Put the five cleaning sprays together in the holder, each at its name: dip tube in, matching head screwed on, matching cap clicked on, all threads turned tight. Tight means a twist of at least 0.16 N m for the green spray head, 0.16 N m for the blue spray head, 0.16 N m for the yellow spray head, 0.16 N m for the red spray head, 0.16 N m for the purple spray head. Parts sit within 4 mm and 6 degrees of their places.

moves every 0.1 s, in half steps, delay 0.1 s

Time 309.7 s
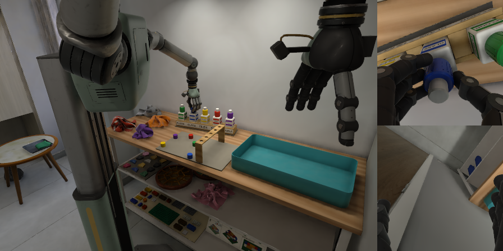C524 R561543345499600501498499600126t500425645i523574647m500574647r477574647e488456328 L505636618501600499453502588031t500524645i523482646m500475647r477481646e453520583

L499498498500604500500t500495498m500508498
L500498500500604500500t500496498i500499500m500507498
L500498500502604499500t500497499r500499500
L501498497501604497500
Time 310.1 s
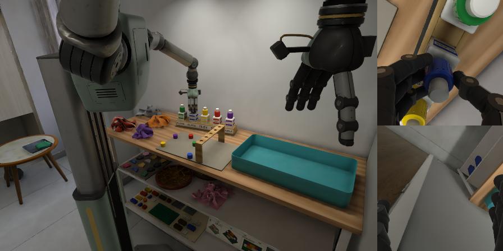C524 R561543345499600501498499600126t500425645i523574647m500574647r477574647e488456328 L505636618501600499528501596031t500524645i523482646m500475647r477481646e454521583

L499498498499602498500t500495499m500509498r500500501
L499498496500602500500t500491498i500502500m500510498r500502500
L501500496502604499500
L501500496502604499500m500509498
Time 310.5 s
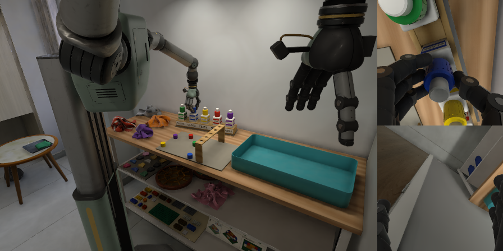C524 R561543345499600501498499600126t500425645i523574647m500574647r477574647e488456328 L505636618501600498587500549031t500523645i523482646m500474647r477481646e454521583

L499498496502592499500t500495498i500500499m500508498r500500499
L499498496499576498500t500497499i500499500m500507498r500499500
L497498499499548498500t500499499i500499500m500504499r500499500
Lt500499500m500501500
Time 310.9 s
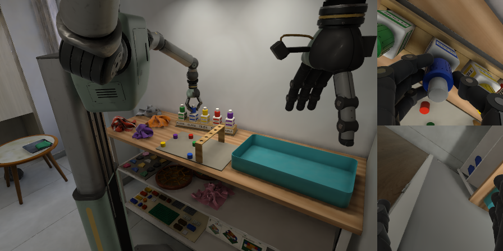C524 R561543345499600501498499600126t500425645i523574647m500574647r477574647e488456328 L505636617501600498600499496031t500523645i523483646m500474647r477481645e454520583

Lt500501500m500499500
L499498498500500500500i500499500r500499500
Lt500501500i500498500m500499500r500498500
Lt500502500i500497500m500498500r500497500
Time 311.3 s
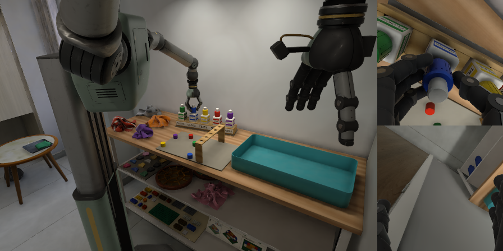C524 R561543345499600501498499600126t500425645i523574647m500574647r477574647e488456328 L506636617501600498600499494034t500524645i523482646m500472647r477481646e454521583

Lt500506500i500493501m500494500r500493501
L497496497t500507500i500490501r500492501
Lr500493501
Lm500499499
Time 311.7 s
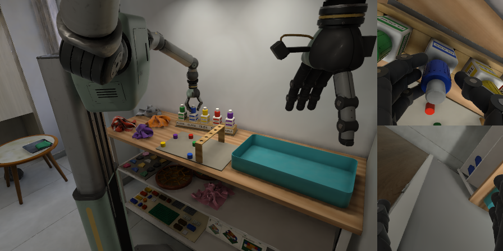C524 R561543345499600501498499600126t500425645i523574647m500574647r477574647e488456328 L505636617501600498600499495045t500530645i523473647m500467647r477473646e454520583

Lm500502499
Lr500498500
Lm500503500r500499500
L497498499
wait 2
L497498497500472500500
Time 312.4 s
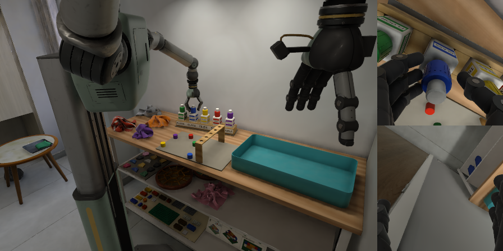C524 R561543345499600501498499600126t500425645i523574647m500574647r477574647e488456328 L505636617501600498600499495043t500531645i523471647m500470647r477471647e454520583

L495498497500440500500
L496498499500414500500
L496498499500398500500
L497498499500390500500
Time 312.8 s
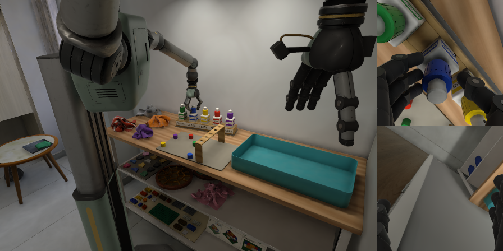C524 R561543345499600501498499600126t500425645i523574647m500574647r477574647e488456328 L505636618501600498591499541043t500531645i523471647m500470647r477471647e453520583

L497498499500388500500
L497498497500390500500
L497496497500388500500
L499496498500388500500
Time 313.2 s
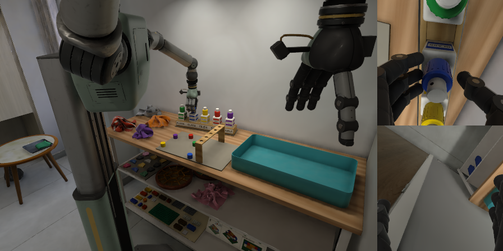C524 R561543345499600501498499600126t500425645i523574647m500574647r477574647e488456328 L505636617502600499521501598043t500531645i523471647m500470647r477471647e453520583

L497498499498390501500
L497498499498388501500
L497498499500390500500
L497498497500390500500
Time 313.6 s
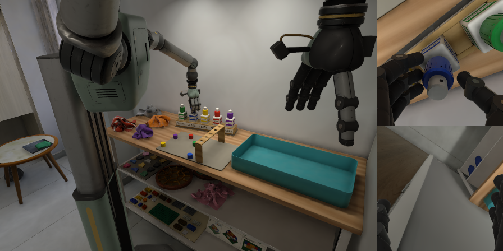C524 R561543345499600501498499600126t500425645i523574647m500574647r477574647e488456328 L505636618501600499442502581043t500531645i523471647m500470647r477471647e453520583

L497498497500390500500
L497496497500388500500
L499496498500388500500
L499498498498390501500
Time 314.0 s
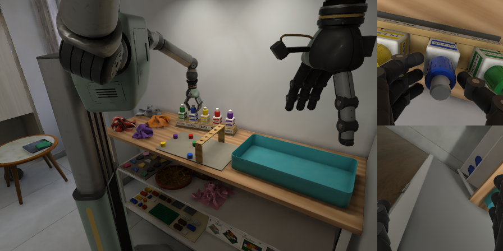C524 R561543345499600501498499600126t500425645i523574647m500574647r477574647e488456328 L505636618501600499401501513043t500531645i523471647m500470647r477471647e453520583

L497498497498388501500
L497498497500388500500
L497498499500390500500
L499498496500390500500
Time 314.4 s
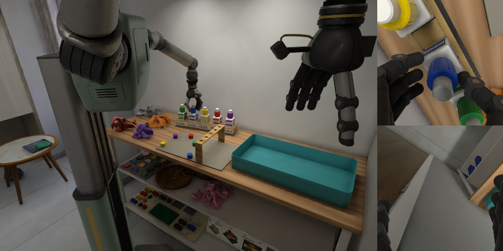C524 R561543345499600501498499600126t500425645i523574647m500574647r477574647e488456328 L505636618501600498423500436043t500531645i523471647m500470647r477471647e453520583

L499496496500392500500t500497500i500502500m500502500r500502500
L497496499500406500500t500494500i500505500m500505500r500505500
L497498499500426500500
L498498494500458500500t500494500i500505500m500505500r500505500
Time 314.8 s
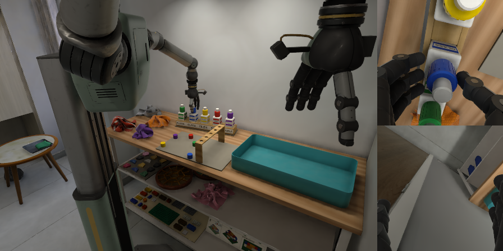C524 R561543345499600501498499600126t500425645i523574647m500574647r477574647e488456328 L505636617501600499477499403038t500528645i523474647m500473647r477474647e453520583

L498498494500490500500t500495500i500504500m500505500r500504500
L497498497500526500500t500496499i500502500m500502500r500502500
L497498497500558500500t500490497i500504499m500505499r500504499
L495498497500586500500t500485494i500506498m500508497r500506498
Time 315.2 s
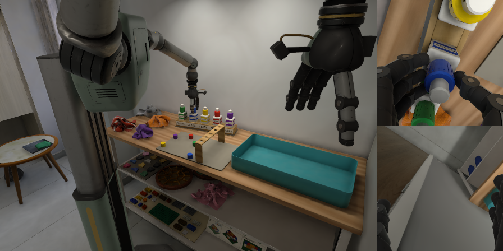C524 R561543345499600501498499600126t500425645i523574647m500574647r477574647e488456328 L505636617501600498468499405032t500524645i523478646m500475647r477478646e453520583

L496498499502602499500t500485494i500506498m500509497
L496496501502610499500t500486495i500506498m500512497r500506498
L496496501500610500500t500489497m500514497
L496498501500610500500t500491497i500502500m500515496r500502500
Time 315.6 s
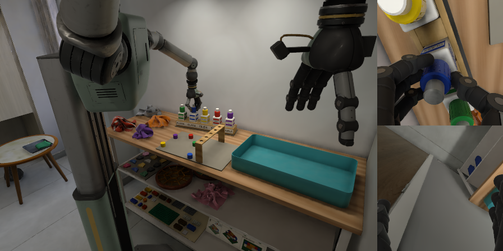C524 R561543345499600501498499600126t500425645i523574647m500574647r477574647e488456328 L504636617501600499410500457030t500520644i523485644m500472647r477484644e453520583

L498498501500610500500m500516496
L498498501500612500500t500492498i500499501m500511498
L499498498500612500500t500494499i500498501r500500501
L499498498500612500500t500496499i500497501m500510498r500498501
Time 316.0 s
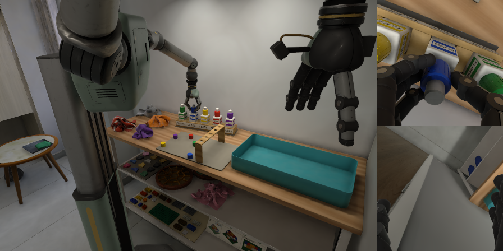C524 R561543345499600501498499600126t500425645i523574647m500574647r477574647e488456328 L504636618501600499407501536030t500520644i523485645m500473647r477484645e453520583

L500498500500612500500t500497500i500497501m500509499r500497501
L498498501500610500500t500499500i500497501m500508499
L497498499500612500500t500499500i500497501m500507499r500497501
L499498498502610499500t500499499
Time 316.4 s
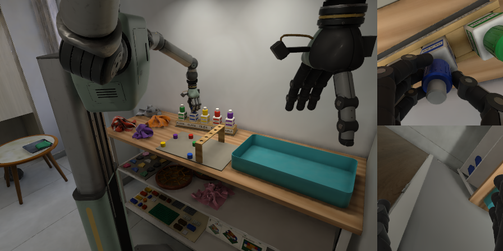C524 R561543345499600501498499600126t500425645i523574647m500574647r477574647e488456328 L504636618501600498464502593031t500522645i523482646m500474647r477482646e453521583

L502498499501610497500t500499499i500498500r500498500
L502498499500610500500m500505499r500498500
L499500498500612500500
L499498498502612499500t500496499m500507498r500500499
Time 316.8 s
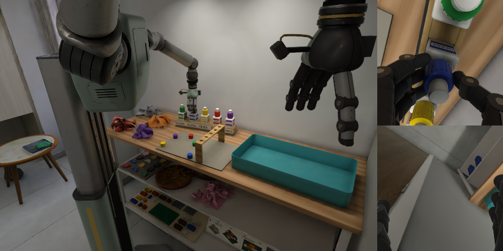C524 R561543345499600501498499600126t500425645i523574647m500574647r477574647e488456328 L505636618501600498544501590032t500524645i523480646m500474647r477479646e454521583

L501498497501612497500t500493498i500502499m500508498r500502499
L501498496500612500500t500489497i500504499m500510498r500504499
L499498496500610500500t500488496i500505499m500510497r500504499
L499498496501594497500m500511497
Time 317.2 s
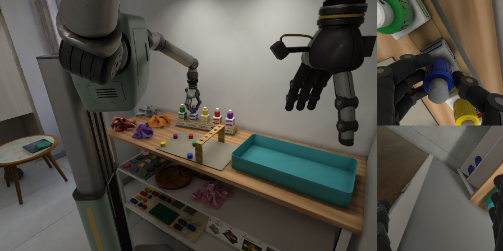C524 R561543345499600501498499600126t500425645i523574647m500574647r477574647e488456328 L505637618501600498596500530030t500522645i523483645m500474647r477482645e454521583

L499498496501574497500t500493498i500501500m500508498
L497496497500542500500t500499499i500499500m500504499r500499500
Lt500501500i500497500m500501500r500498500
Lt500502500m500501500r500497500
